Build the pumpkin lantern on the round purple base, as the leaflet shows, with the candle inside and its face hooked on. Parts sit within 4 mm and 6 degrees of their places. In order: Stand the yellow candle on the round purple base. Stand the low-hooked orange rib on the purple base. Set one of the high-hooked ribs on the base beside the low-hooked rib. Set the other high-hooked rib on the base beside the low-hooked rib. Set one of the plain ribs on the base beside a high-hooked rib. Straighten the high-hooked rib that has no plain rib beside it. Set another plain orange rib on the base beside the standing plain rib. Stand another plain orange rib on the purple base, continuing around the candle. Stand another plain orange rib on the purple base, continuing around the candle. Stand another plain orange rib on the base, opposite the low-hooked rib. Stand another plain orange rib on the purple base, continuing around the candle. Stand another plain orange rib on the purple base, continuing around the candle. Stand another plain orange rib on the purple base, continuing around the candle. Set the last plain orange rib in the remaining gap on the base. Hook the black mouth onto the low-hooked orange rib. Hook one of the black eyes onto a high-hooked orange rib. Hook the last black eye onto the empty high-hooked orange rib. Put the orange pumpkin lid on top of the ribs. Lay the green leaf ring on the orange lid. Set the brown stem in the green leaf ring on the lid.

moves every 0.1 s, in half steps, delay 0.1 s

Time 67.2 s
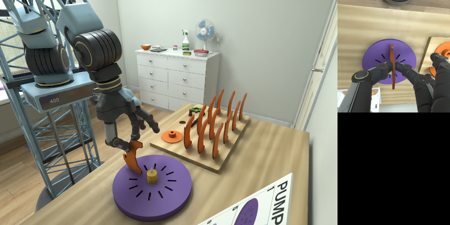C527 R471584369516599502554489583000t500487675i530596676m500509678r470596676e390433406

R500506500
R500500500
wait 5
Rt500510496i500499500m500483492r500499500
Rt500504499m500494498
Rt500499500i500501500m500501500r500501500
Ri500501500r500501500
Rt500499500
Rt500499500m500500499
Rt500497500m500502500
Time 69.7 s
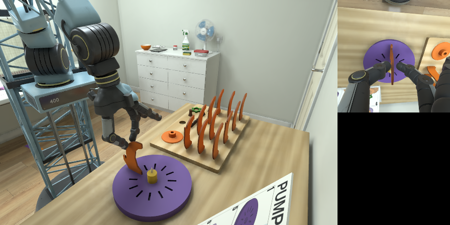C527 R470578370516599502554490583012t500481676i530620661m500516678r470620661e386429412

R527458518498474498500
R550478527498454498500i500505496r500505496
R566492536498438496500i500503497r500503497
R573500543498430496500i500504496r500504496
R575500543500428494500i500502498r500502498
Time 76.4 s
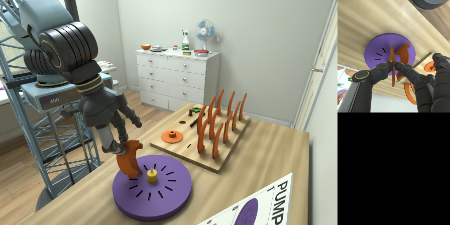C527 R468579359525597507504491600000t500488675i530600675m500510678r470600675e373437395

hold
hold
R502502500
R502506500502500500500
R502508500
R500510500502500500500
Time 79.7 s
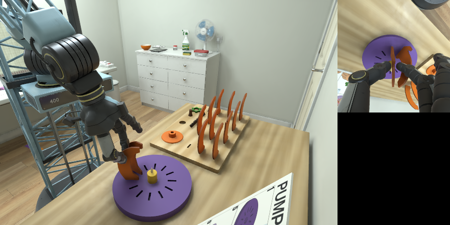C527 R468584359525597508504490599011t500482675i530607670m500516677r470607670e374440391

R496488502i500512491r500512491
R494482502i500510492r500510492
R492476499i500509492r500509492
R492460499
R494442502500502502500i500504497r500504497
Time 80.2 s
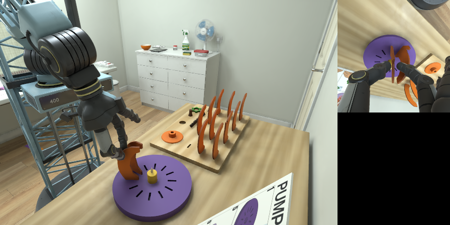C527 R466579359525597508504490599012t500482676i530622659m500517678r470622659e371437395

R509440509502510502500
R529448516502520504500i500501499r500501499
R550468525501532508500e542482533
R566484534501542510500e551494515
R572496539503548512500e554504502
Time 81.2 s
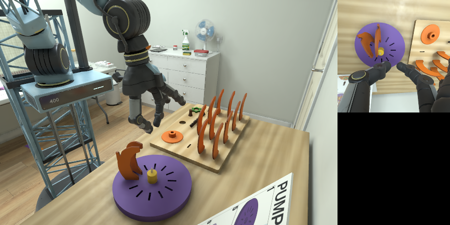C527 R493568373513599501563490577012t500482676i530625657m500517678r470625657e393435403

R577498541507552509500
R585498544509556509500
R591500546512560507500
R595498550514564505500
R597498550514566505500
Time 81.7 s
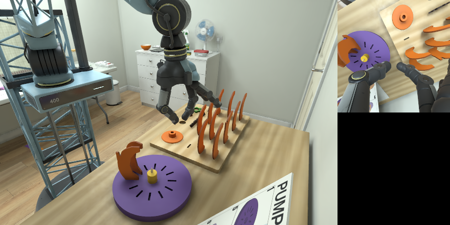C527 R514567385508600506593491535012t500482676i530625657m500517678r470625657e413440406

R599498551514566503500
R599498551514566501500
R597496550516566499500
R595498550516566497500
R595500548514566495500
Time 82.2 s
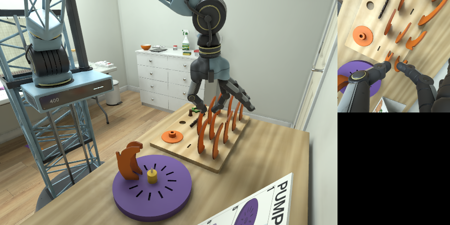C527 R540567398511598514597492477012t500482676i530625657m500517678r470625657e431447410

R583508543510558493500
R568520536509546493500
R543532523506530494500
R521536509502516496500
R506528502
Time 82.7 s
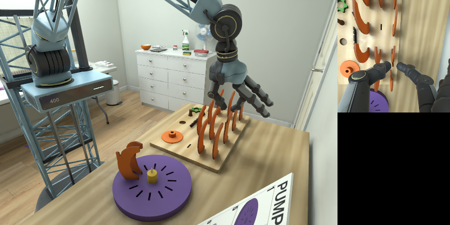C527 R555572405520597515582492444012t500482676i530625657m500517678r470625657e440452414

hold
R498504500500500498500
hold
hold
R500510498t500498501m500501500
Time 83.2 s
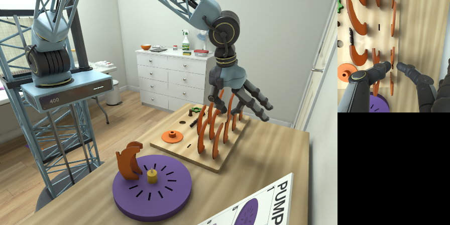C527 R555574406521597515582491443012t500482676i530625657m500517678r470625657e440452414

R500522498502500500500
R500538498t500498500e509520481
R500546498
R500544498
R498532500
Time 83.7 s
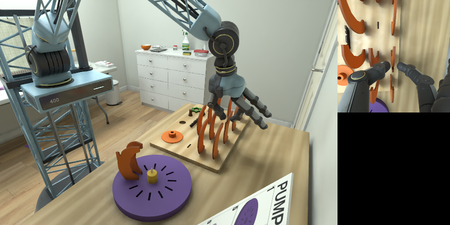C527 R555583405521597516582492443015t500480676i530625657m500518678r470625657e443456410

R500516500500500498500
hold
hold
hold
Rt500502500m500498500
Rt500505500m500494500
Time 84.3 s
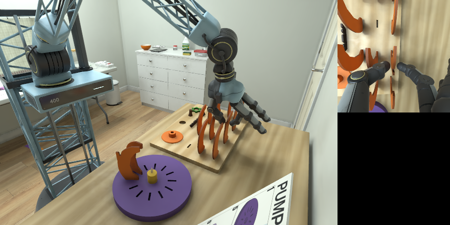C527 R555585405521596516582491443015t500480676i530625657m500518678r470625657e444457410

hold
Rt500505500m500494500
Rt500505500m500494500
Rt500505500m500494500
Rt500502499m500495498
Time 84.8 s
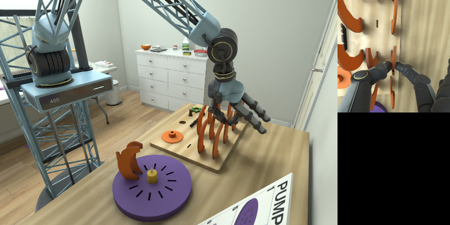C527 R555585405521596516582491443002t500486676i530625657m500511679r470625657e443457410

Rt500507496i500495504m500487493r500495504
Rt500512494i500493506m500479489r500493506
Rt500515493i500492506m500478488r500492506
R498498500i500492506m500478489r500492506
R498488500i500492506r500492506
R500476500i500492505r500492505
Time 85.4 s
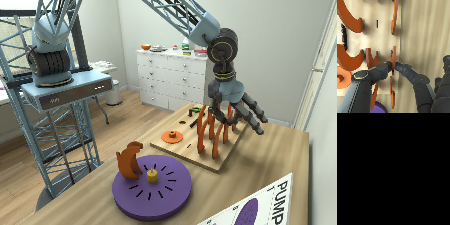C527 R555585405521596516582491443000t500487675i530615664m500509678r470615664e443457410

R500458500i500492505r500492505
R500444500i500492505r500492505
R500422500i500492504r500492504
R500404500i500492504r500492504
R496388498500504500500i500493504r500493504
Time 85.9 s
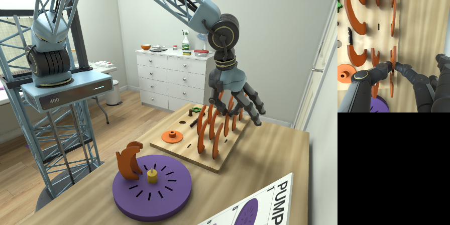C527 R555571405522596516582491443000t500487675i530602672m500509678r470602672e438450413

R488388495500510502500
R471396490500522502500i500495503r500495503
R455412483500536500500
R433440476500552500500
R420470471500562500500
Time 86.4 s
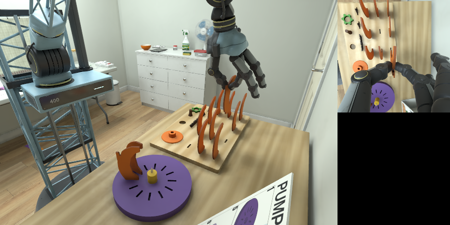C527 R548546403524596511569491428000t500487675i530595676m500509678r470595676e425437424

R414500470500568502500
R412514468500568502500
R412520468500568502500
R412522468500568502500
R414522470500570502500
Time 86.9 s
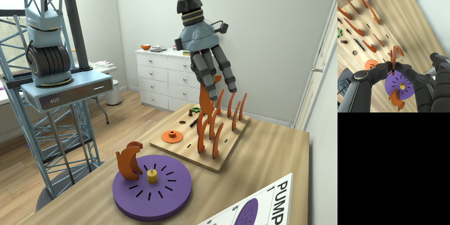C527 R526547394526596496517492402000t500487675i530595676m500509678r470595676e412427436

R414522468500570502500
R414522468498568502500
R414522468498568502500
R416522468498568502500
R414522468500570502500
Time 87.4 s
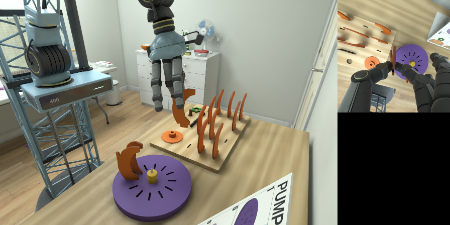C527 R504552386519596482457492410000t500487675i530595676m500509678r470595676e405422445

R416528468500568502500
R418538469500566502500
R428558471500558502500e516506493
R441574476500548502500e531512484
R461582483500534502500e545518479
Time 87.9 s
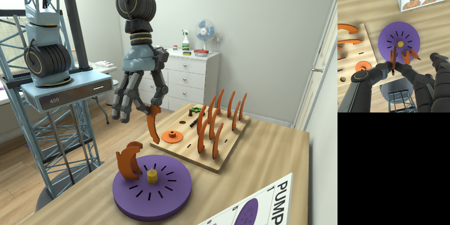C527 R484563378507597476416492446000t500487675i530595676m500509678r470595676e407423446

R479580491498520502500
R490562497
R494540500
R498518500500500500500
R500506500
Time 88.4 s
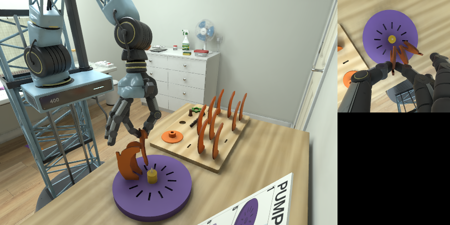C527 R479578377503597474410491457000t500487675i530595676m500509678r470595676e416427443

hold
hold
hold
R500502500
R498504500
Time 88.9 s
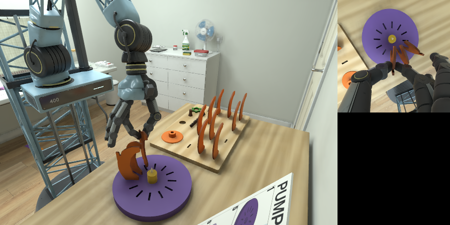C527 R479579377503597474410491457000t500487675i530595676m500509678r470595676e416427443

R496504500498500498500
R494504500
R496506502498500498500
R498510502
R500510500
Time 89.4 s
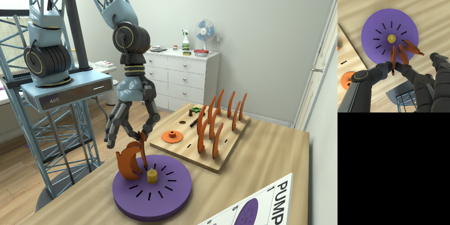C527 R479581377504596473410492458000t500487675i530595676m500509678r470595676e416427443

R500510500
R500510500
R500510500
R500510500
R498510500
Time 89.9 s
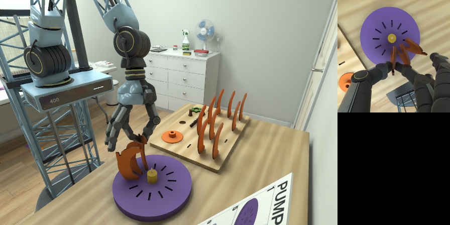C527 R479583377504596473410492458000t500487675i530595676m500509678r470595676e418428442

R500510500
R500510500
R500508500
R500500500
hold
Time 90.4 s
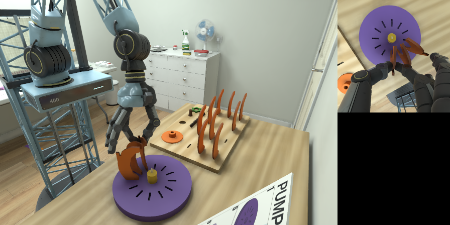C527 R478584377504596473410492458000t500487675i530595676m500509678r470595676e419428442

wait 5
Rt500508497m500487495
Rt500501500m500499500
Rt500499500m500501500
hold
Rt500499499m500500499
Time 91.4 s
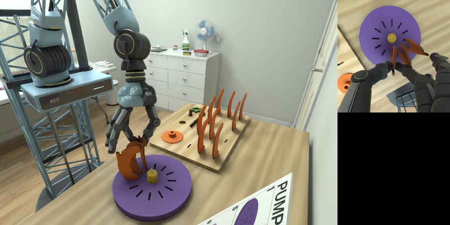C527 R479584377504596473410492458003t500485675i530595676m500511678r470595676e419428442

Rt500499499m500500499
Rt500496500m500503500
Rt500495500m500504500
Rt500496500i500502499m500503500r500502499
Rt500499501i500515492m500503500r500515492
R498496500i500517491r500517491
R498490502i500516490r500516490
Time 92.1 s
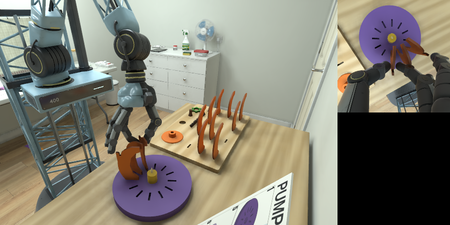C527 R479584377504596473410492458012t500481675i530603672m500515678r470603672e419428442

R498486504i500516489r500516489
R498482506i500513490r500513490
R495474508i500509493
R495456508i500503497r500503497
R501448508500494500500i500503497r500504496
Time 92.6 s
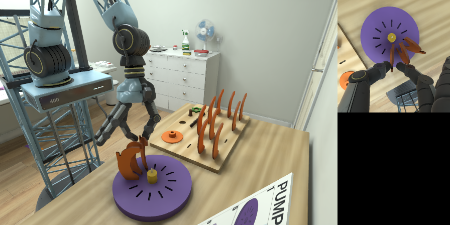C527 R478580378504596473410492458012t500481676i530622659m500516678r470621660e414426445

R514452507500482500500
R530468508500464500500i500504496
R544484509502446500500r500505496
R553494511502434500500
R557500512500430500500i500503497r500503497
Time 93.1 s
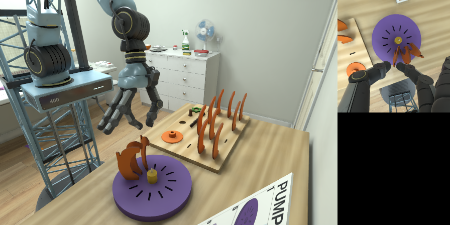C527 R484571380511596476426492433012t500481676i530621660m500516678r470623658e408424443

R559500512500430500500
R557500514500430500500
R557500512502428500500
R557502512502428498500i500503497
R559502510502430498500e498520432
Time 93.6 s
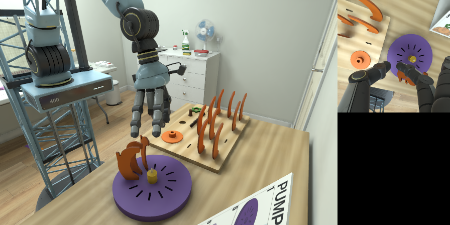C527 R500571384522597486479491403012t500481676i530620661m500516678r470625657e409427432

R559502512500430498500e501524428
R559500512500430498500i500503497e505528428
R559500512502428498500
R559500512502430500500i500503497
R559502510502430500500i500503497
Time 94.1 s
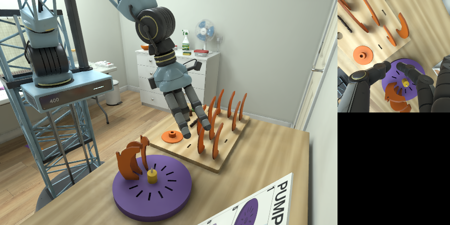C527 R515571387526597502540491409012t500481676i530618663m500516678r470625657e411434415

R557502512500432498500i500503497
R553506509500438498500
R542512509500452498500
R526520506500472500500
R510520503500488500500i500506495
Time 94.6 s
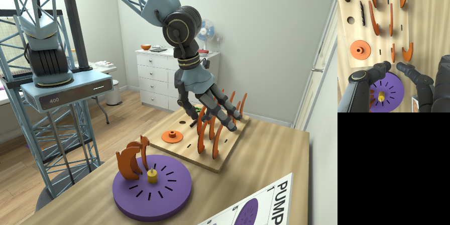C527 R528572390522596515580491441012t500481676i530616665m500516678r470625657e418445402

R502512500
hold
Ri500505496
Ri500505496
Rt500499500i500505496m500501500
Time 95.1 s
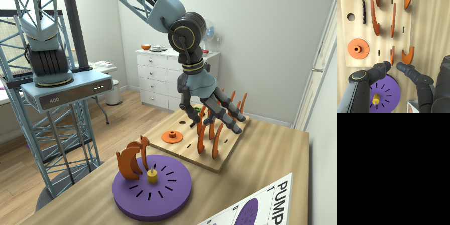C527 R528575390521597515582491443012t500481676i530620661m500516678r470625657e419445401

R500508500i500504496m500502500
R500520500
R500538500502500500500t500499500i500503497m500501500
R500548498
R500544498
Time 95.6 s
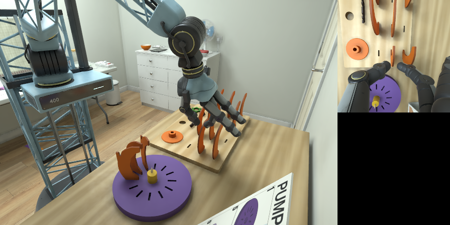C527 R528580390521596516582492443015t500480676i530622660m500518678r470625657e421448398

R500532500i500504496
R500516502
R500506500
Ri500504496
hold
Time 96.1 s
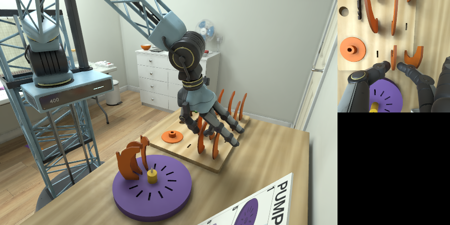C527 R528586390521596516582492443015t500480676i530622660m500518678r470625657e423450397

hold
Rt500503500i500503497m500497500
Rt500505500m500495500
Rt500505500m500495500
Rt500505500m500495500
Rt500505500m500495500
Rt500505500m500495500
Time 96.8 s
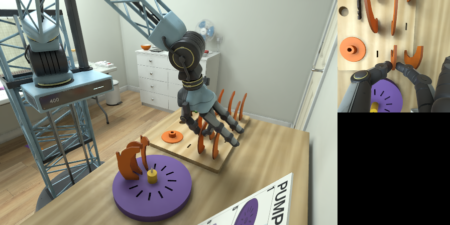C527 R528586390521596516582492443003t500486676i530621660m500512678r470625657e422450397

R500496500t500502499m500496498
R500484500t500507496i500501499m500488494r500495504
R498470498t500512494i500497502m500480490r500493506e486490503
R495456492t500515493i500494505m500478489r500493506e478484505
R488454475500504500500i500493505m500478489r500492506e474482504
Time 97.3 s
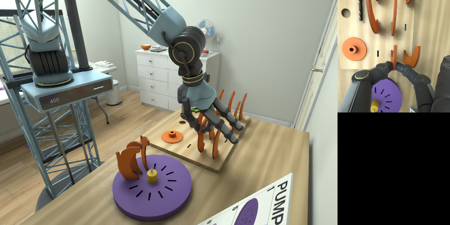C527 R528580389521596516582491443000t500488675i530615665m500510678r470619662e420448398

R475460448500510500500i500495504r500492506e468484500
R463468423500516500500i500496503r500492506e460486491
R452472407500520500500i500494504r500492505
R446470402500522500500i500497502r500492505
R438468404500522500500r500492505
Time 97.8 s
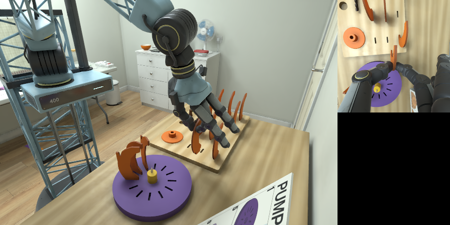C527 R518572371523596513573491432000t500488675i530607671m500510678r470607670e410444397

R429466413500522500500i500499501r500492505
R417468424500522500500
R406468442500522500500
R397466457500522502500i500500499
R392470471500522502500
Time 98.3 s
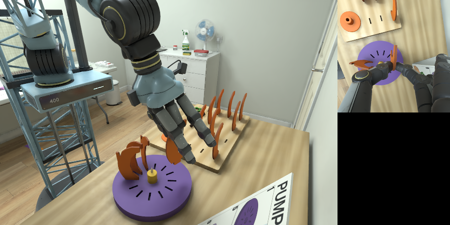C527 R497563353526596508558491419000t500488675i530606672m500510678r470599675e396437400

R389480481500522502500e435460544
R393500487500520500500e442470536
R404530492500518500500e459484519
R428560495500514502500e478498497
R456578497500508502500
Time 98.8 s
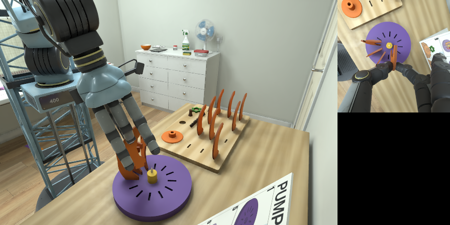C527 R472567350527596503544491411000t500488675i530602674m500510678r470599675e383431407

R478576499
R490558499
R498532500
R500512500
R500504500500502500500
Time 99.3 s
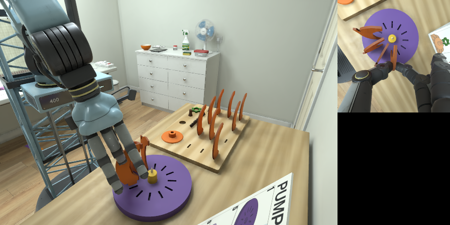C527 R469579349526596503543491410000t500488675i530601674m500510678r470599675e385434401

hold
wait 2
R500502500500500498500
R500504500500502496500
R498508500
R500508500502500498500
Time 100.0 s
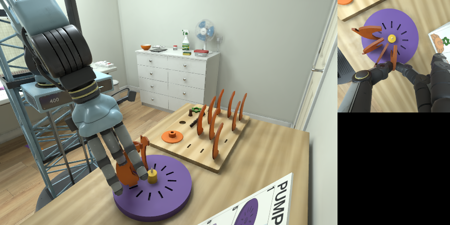C527 R469580349528596503541491409000t500488675i530601674m500510678r470599675e384435400

R502510500
R500510498
R500510500
R500510502
R500510500
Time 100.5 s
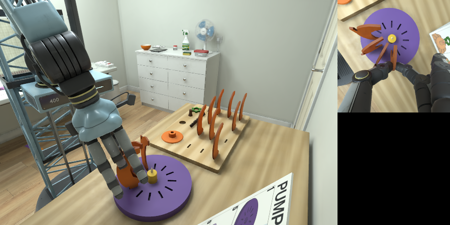C527 R469583349528596504541491409000t500488675i530601674m500510678r470599675e384436398

R500510500
R500510500
R500510500
R500506500
R500500500
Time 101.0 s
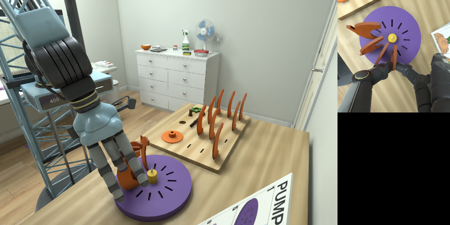C527 R469585349528596504541491409000t500488675i530601674m500510677r470599675e385437397

hold
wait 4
Rt500512495i500506497m500480491
Rt500506498i500503498m500491497
Rt500499500i500499500m500499500
Ri500496502m500501500
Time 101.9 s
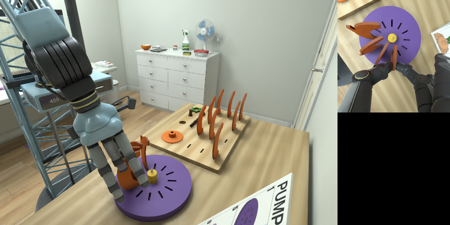C527 R469585349528596504541491409002t500487676i530603673m500511678r470599675e385437397

Ri500499501
Rt500499499m500501499
Rt500498500i500504498m500502500r500505497
Rt500495500m500504500
Rt500496500r500504498
Ri500509494r500510494
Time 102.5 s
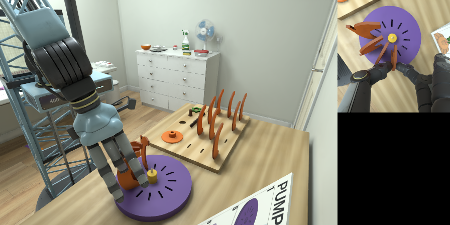C527 R469585349528596504541491409008t500483675i530605672m500515678r470603673e385437397

Ri500508495r500515490
R498494500i500513490
R496488500t500499501i500508494r500511492
R494484498i500509492r500508493
R494482498i500507494
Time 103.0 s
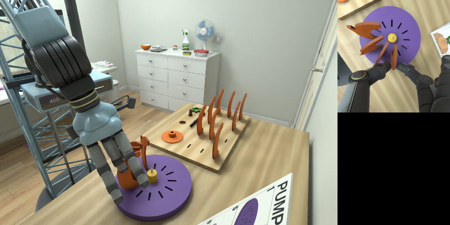C527 R469583349528596503541491409012t500481676i530618663m500516678r470620661e384436398

R494468496r500504496
R492448495
R496438504498510500500i500505496
R503442516498522500500
R512458529500538500500i500502498
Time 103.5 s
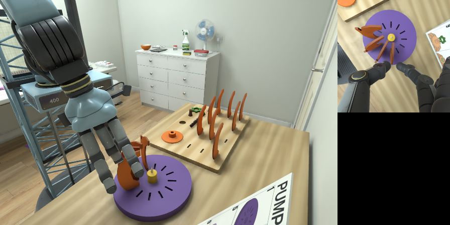C527 R467573349529596502537490408013t500481676i530623658m500516678r470620661e382430408

R518476533500550502500
R516490537498556502500
R518494535498552502500
R514494535498548502500
R512496529498546502500
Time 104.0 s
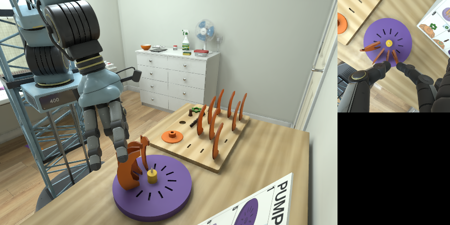C527 R471568357526596489495490401013t500481676i530624657m500516678r470620661e390424424

R514496529498544502500
R514496529498544502500
R514496529498542502500
R514496529500544502500
R514496529500544502500
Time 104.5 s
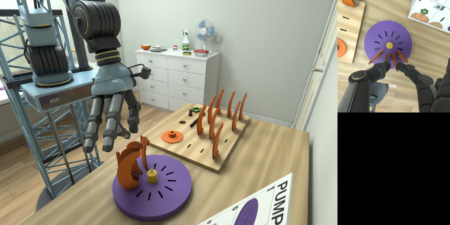C527 R474567364519596479458488410013t500481676i530624657m500516678r470620661e397422435

R514496529498544502500
R516496531498548502500
R518496535500554502500
R518502535500556502500e533506516
R518516533500552502500
